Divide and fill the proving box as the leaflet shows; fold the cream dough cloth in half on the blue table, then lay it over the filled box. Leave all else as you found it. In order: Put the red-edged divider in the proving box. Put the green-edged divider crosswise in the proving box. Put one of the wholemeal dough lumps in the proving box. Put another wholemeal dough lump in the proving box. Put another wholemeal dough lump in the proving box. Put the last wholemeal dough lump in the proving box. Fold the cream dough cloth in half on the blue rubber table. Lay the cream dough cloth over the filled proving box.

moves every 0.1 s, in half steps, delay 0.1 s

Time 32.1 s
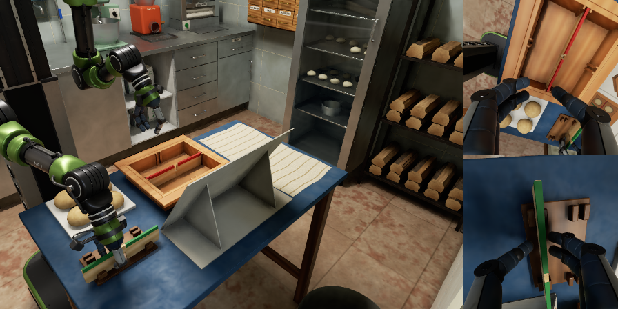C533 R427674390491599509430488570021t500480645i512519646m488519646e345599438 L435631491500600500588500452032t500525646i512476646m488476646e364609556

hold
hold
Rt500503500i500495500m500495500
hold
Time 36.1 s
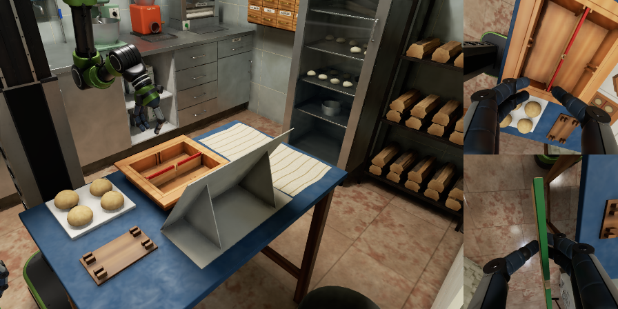C533 R377656353508599509568488572000t500491644i512508646m488508646e330602428 L435630491500600500588500452032t500525646i512476646m488476646e364609556

R498498501499500498500 B499503500
R498498501 B497509500
B495516500
B493523499
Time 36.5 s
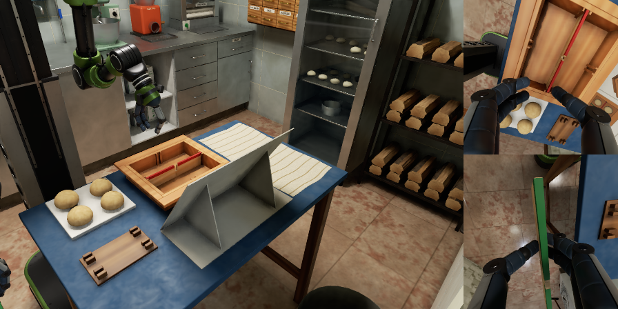C533 R378656355509599509568488572000t500491644i512508646m488508646e330602430 L436630493500600500588500452032t500525646i512476646m488476646e364609558

B491530499
B489536499
B487541499
B485546499
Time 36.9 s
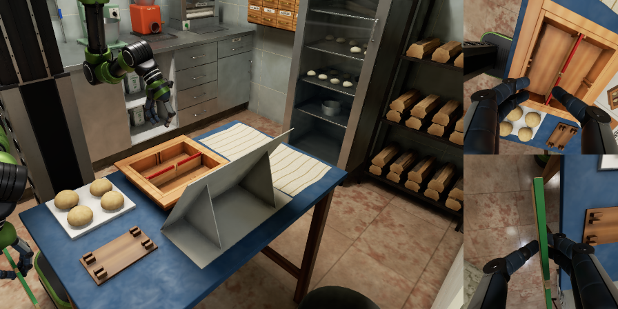C533 R384656369509599508569488572000t500491644i512508646m488508646e336603442 L442630506500600500588500452032t500525646i512476646m488476646e370609569

B484551499
B483556498
B482560498
B480563498
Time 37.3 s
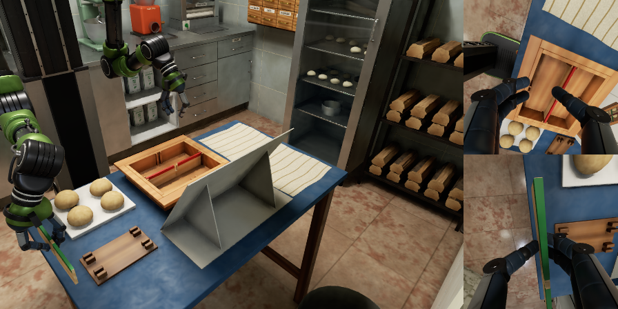C533 R394656390509599509569488571000t500491644i512508646m488508646e346602462 L453630527500600500587500451032t500525646i512476646m488476646e381609590

B479565498
B479567498
B479568499
B479569499
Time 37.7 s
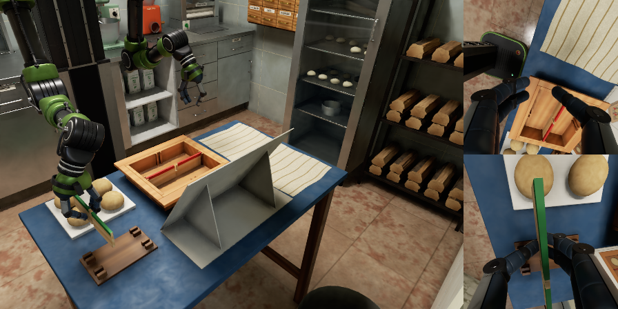C533 R407656417509599508569488571000t500491644i512508646m488508646e359602489 L467630554500600500587500451032t500525646i512476646m488476646e395609616

B479569498
B479568498
B479566498
B480564498
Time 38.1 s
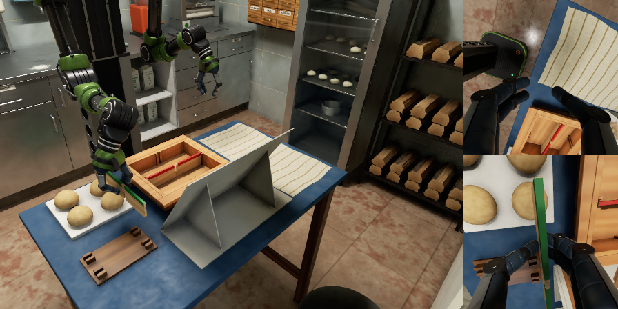C533 R421656444509599508570488571000t500491644i512508646m488508646e373602516 L481631581500600500587500451032t500525646i512476646m488476646e409609644

B481562498
B482558498
Rt500524486i500475486m500475485 B483554499
B484550499
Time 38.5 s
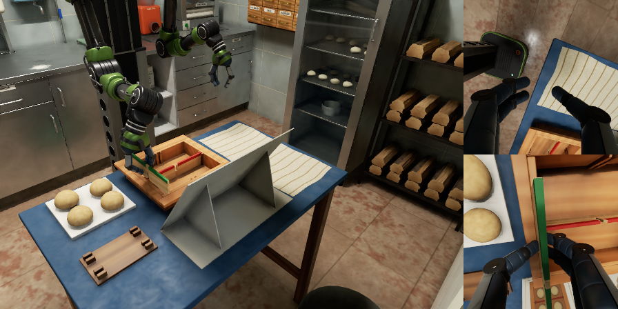C533 R433655469509599508570488570000t500491644i512508646m488508646e386602542 L494630605500600500587500450032t500525646i512476646m488476646e423609669

B486545499
B488539499
B489533499
B491527499
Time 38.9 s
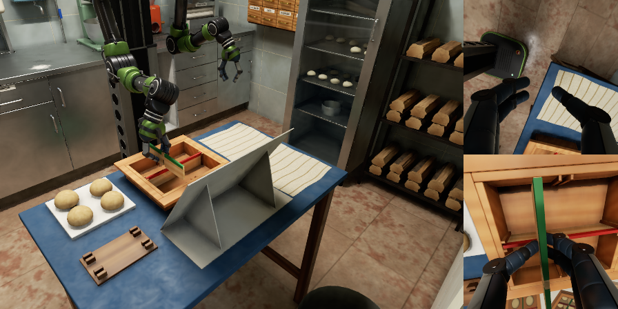C533 R442655486509599508570488570000t500491644i512507646m488507646e395602560 L503631622500600500586500450032t500525646i512476646m488476646e433609687

B494521499
B496515500
B497508500
hold
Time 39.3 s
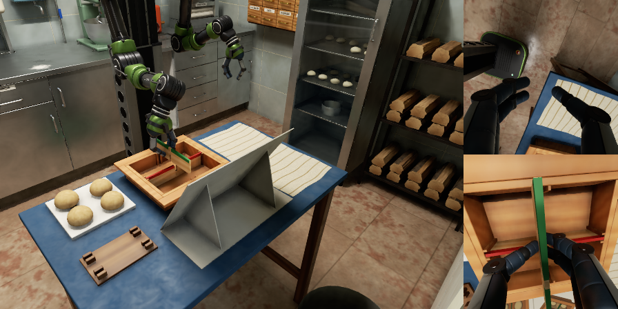C533 R446655494509599508570488570000t500491644i512507646m488507646e400602569 L507631630500600500586500450032t500525646i512476646m488476646e438609696

hold
hold
hold
hold
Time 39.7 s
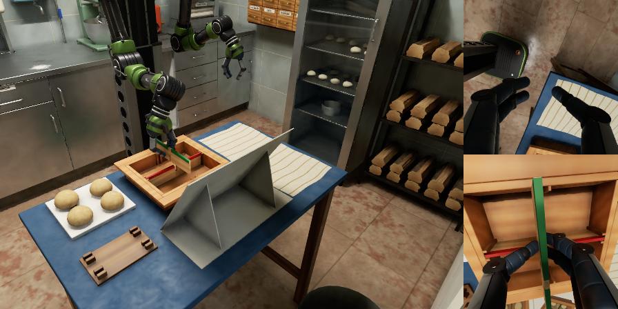C533 R445656493509599508570488570000t500491644i512507646m488507646e400602570 L507630629500600500586500450032t500525646i512476646m488476646e438609697

hold
R510510518
R519522529500498500500
R518522527
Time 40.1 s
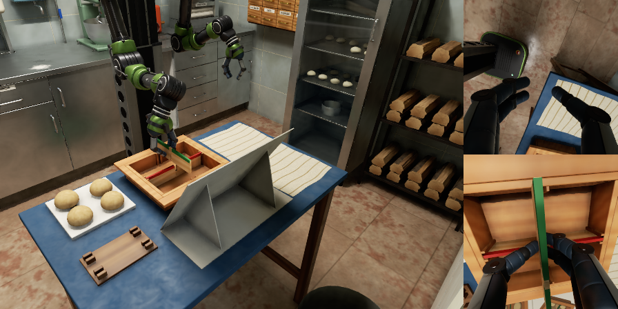C533 R446657495509599508570488570000t500491644i512507646m488507646e400603570 L507630630500600500586500450032t500525646i512476646m488476646e438609697

hold
hold
R500498503502500499500
hold
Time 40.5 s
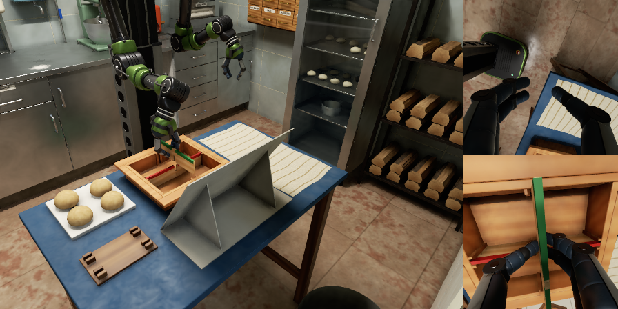C533 R448659497509599508570488571000t500491644i512507646m488507646e400603572 L507630630500600500586500450032t500525646i512476646m488476646e438609697

hold
R498498501500500500500
R498504501
R497512500
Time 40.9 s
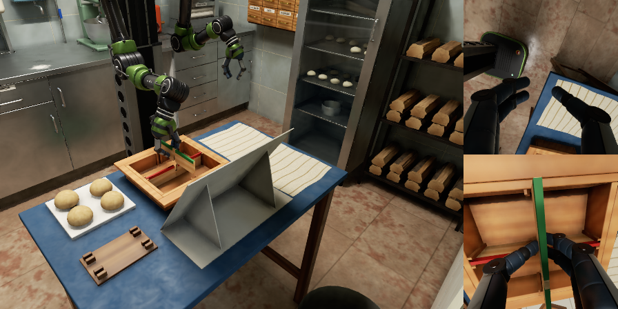C533 R448659497509599509570487570000t500491644i512507646m488507646e400603571 L507630630500600500586500450032t500525646i512476646m488476646e438609697

R497520500
R497524500
R498526501500500500500
R498526501
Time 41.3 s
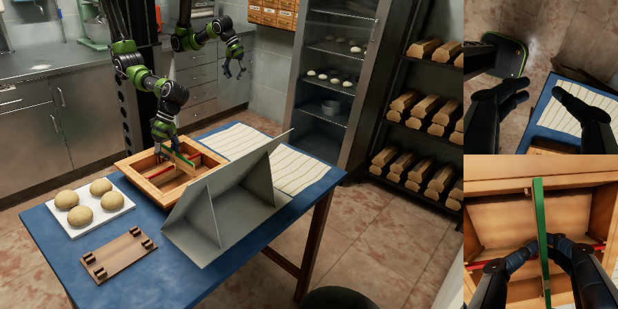C533 R448662497509599509570487571000t500491644i512507646m488507646e400603571 L507630630500600500586500450032t500525646i512476646m488476646e438609697

R498522501
hold
hold
hold
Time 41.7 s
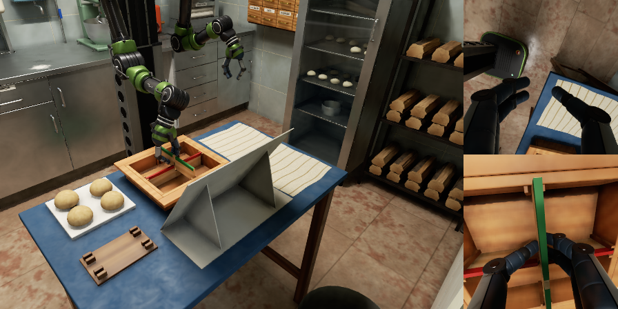C533 R448666497509599509570487570000t500491644i512507646m488507646e400603571 L507630630500600500586500450032t500525646i512476646m488476646e438609697

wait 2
R500518503
R500536503
R500548503t500524487i500475485m500475485
R498548501
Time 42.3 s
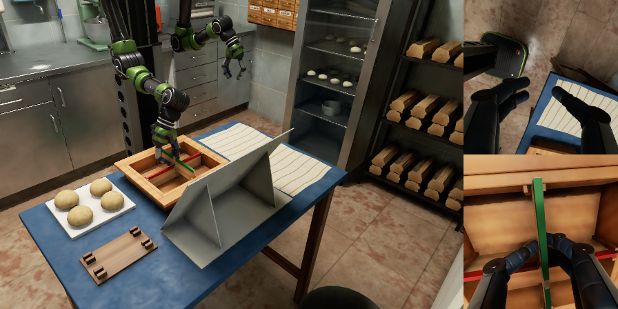C533 R448669497509599509570487570000t500491644i512507646m488507646e401603571 L507630630500600500586500450032t500525646i512476646m488476646e438609697

R498532501
R498516501
hold
hold
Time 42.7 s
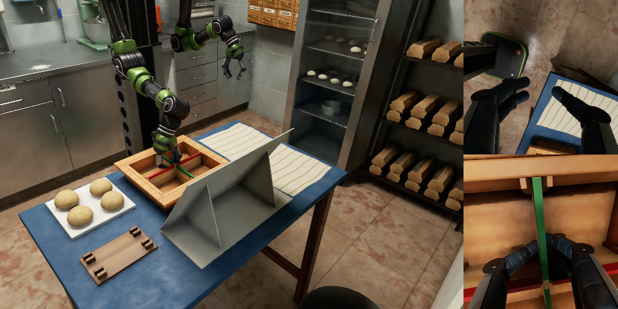C533 R448675497509599509570487570000t500491644i512507646m488507646e401602570 L507630630500600500586500450032t500525646i512476646m488476646e438609697

hold
R498496501t500513495i500487494m500487494
R498490501t500501500i500499500m500499500
R498464501t500499500i500501500m500501500
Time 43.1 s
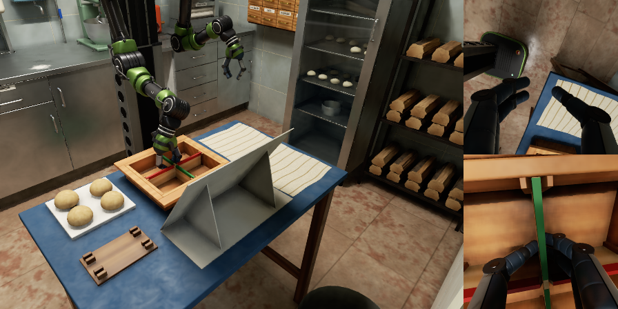C533 R448675497509599509570487570000t500490645i512507646m488507646e401602570 L507630630500600500586500450032t500525646i512476646m488476646e438609697

R498432501t500498500i500503500m500503500
R498402501t500497499i500503499m500503499
R497384503t500492500i500509500m500509500
R489376496500496500500t500483500i500517500m500517500
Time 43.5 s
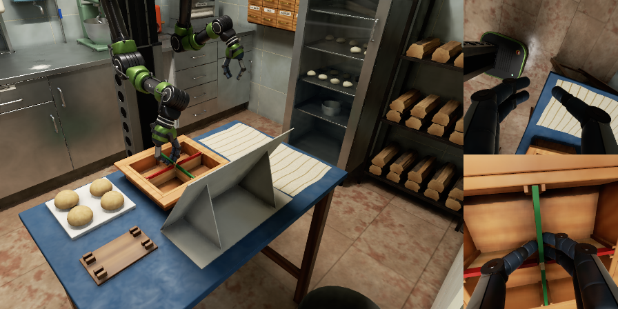C533 R448664497509599509570488570007t500487645i512511646m488511646e400603571 L507630630500600500586500450032t500525646i512476646m488476646e438609697

R473378486501490502500t500477501i500524501m500524501
R439402465500478503500t500473500i500527500m500527500
R403430448497464503500t500472500i500528500m500528500
R376456435495454504500t500476500i500525500m500526500
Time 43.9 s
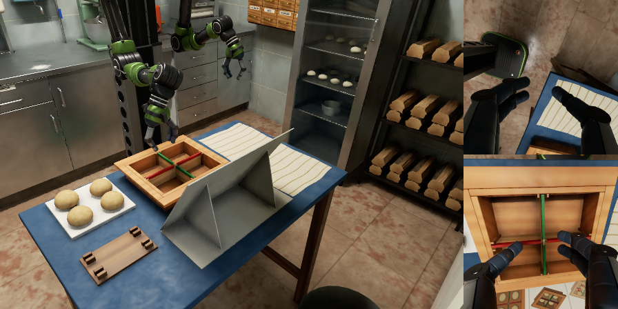C533 R442645493508599509564488576059t500460646i512537647m488537647e399603570 L507630630500600500586500450032t500525646i512476646m488476646e438609697

R363468428494450505500
R360474425493450504500
R360476425493450504500m500503499
R363476425491450502500
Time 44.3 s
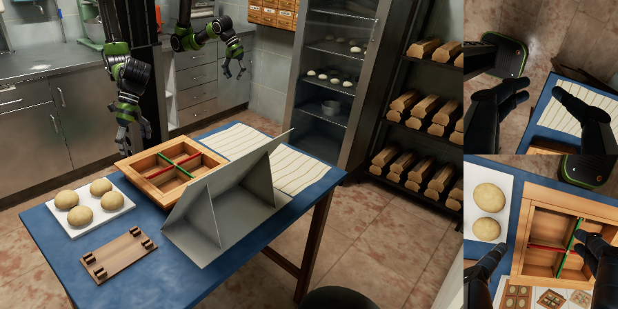C533 R420640481503600508541491591099t500441646i512557647m488558647e391604569 L507630630500600500586500450032t500525646i512476646m488476646e438609697

R365478428491450502500
R383480437491456502500
R406482451494466502500
R441488471496478501500
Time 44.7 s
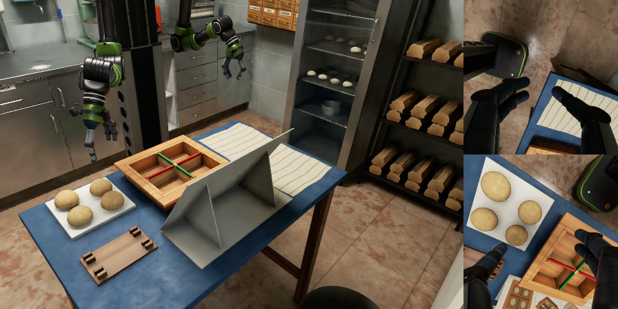C533 R399637469501600505514495599099t500441646i512557647m488558646e384604566 L507630630500600500586500450032t500525646i512476646m488476646e438609696

R468494487
hold
hold
hold
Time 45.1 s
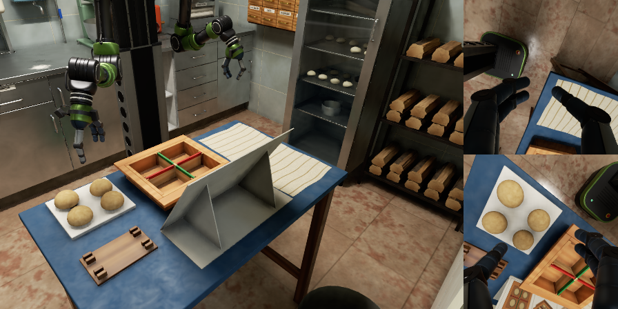C533 R393636466500600504507496600099t500441646i512557647m488558646e381603564 L507630629500600500586500450032t500525646i512476646m488476646e438609696

hold
R500498503
hold
R501498504
R502496506
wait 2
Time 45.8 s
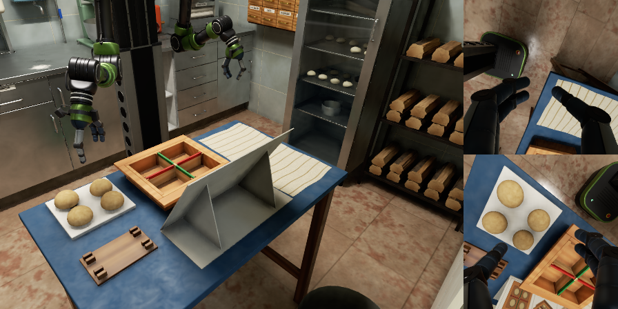C533 R393636466500600503507497600099t500441646i512557647m488558646e381603564 L507630629500600500586500450032t500525646i512476646m488476646e438609697

hold
hold
R498504501 L500504503
R500516503e502516499 L500516503e502516499
R500532503e502534499 L500534503e502534499
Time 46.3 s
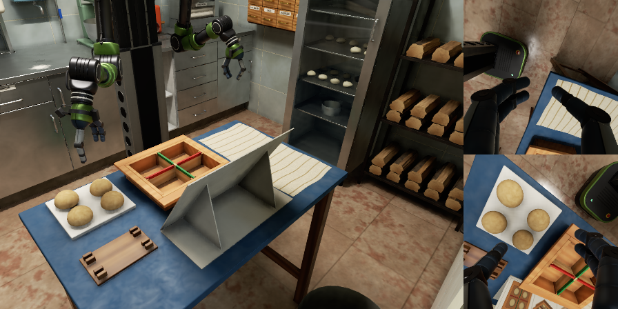C533 R393636466500600503507497600099t500441646i512557647m488558646e381604564 L507631630500600500586500450032t500525646i512476646m488476646e438609697

R500550503e500550500 L500550503e500550500
R500562503e500556500 L500562503e498554501
R500562503e500556500 L500562503e498554501
R500558503e500554500 L500560503e498554501
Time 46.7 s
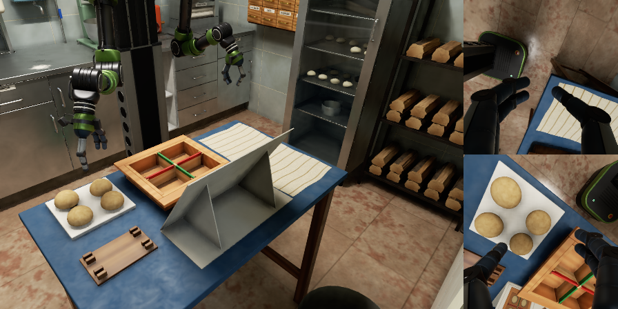C533 R393645467500600504507496600099t500441646i512557647m488558646e381610564 L507639630500600500586500450032t500525646i512476646m488476646e437615697

R500552503e500554500 L500554503e500554500
R500548503e500552497 L498550501e502554499
R500536503e502550496 L498538501e506554495
hold
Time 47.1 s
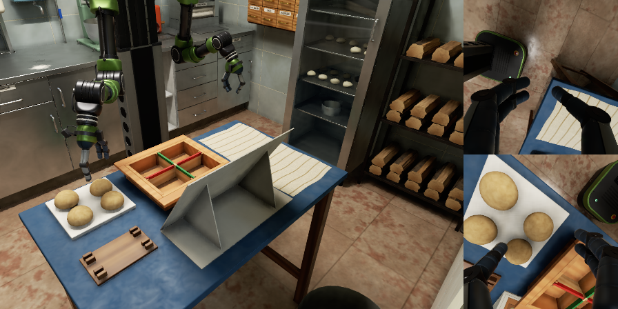C533 R393654467500600504508496600099t500441646i512557647m488558646e381619564 L507649630500600500586500450032t500525646i512476646m488476646e437624697

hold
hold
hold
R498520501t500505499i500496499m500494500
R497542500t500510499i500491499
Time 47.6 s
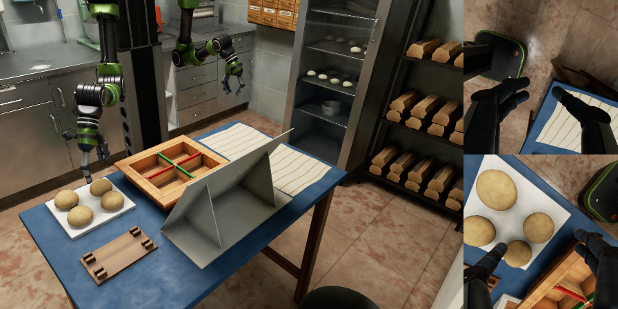C533 R393655467500600503507497600099t500441646i512557647m488558646e381623564 L507650629500600500586500450032t500525646i512476646m488476646e438629697

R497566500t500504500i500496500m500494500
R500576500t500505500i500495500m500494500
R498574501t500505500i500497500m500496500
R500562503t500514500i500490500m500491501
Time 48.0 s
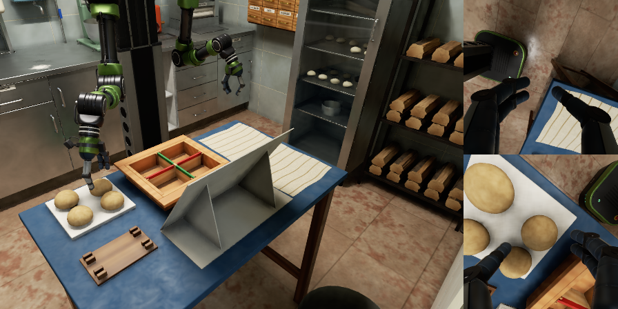C533 R393665466500600504507496600086t500448645i512551647m488551646e381624565 L507650629500600500586500450032t500525646i512476646m488476646e438629697

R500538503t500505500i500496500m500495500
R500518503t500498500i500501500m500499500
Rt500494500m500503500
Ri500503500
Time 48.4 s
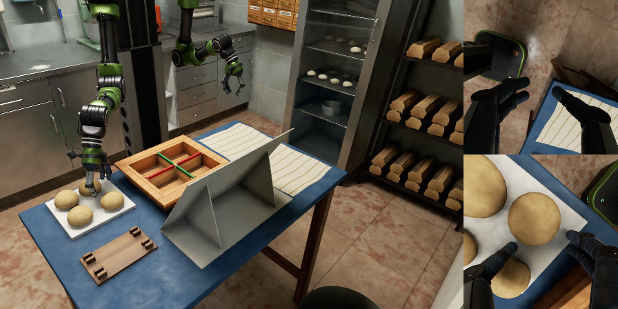C533 R393673466500600504508496600072t500455645i512545646m488545647e381625567 L507650629500600500586500450032t500525646i512476646m488476646e438629697

hold
hold
R500468503t500492500i500508500m500508500
R502438499t500489500i500510500m500510500
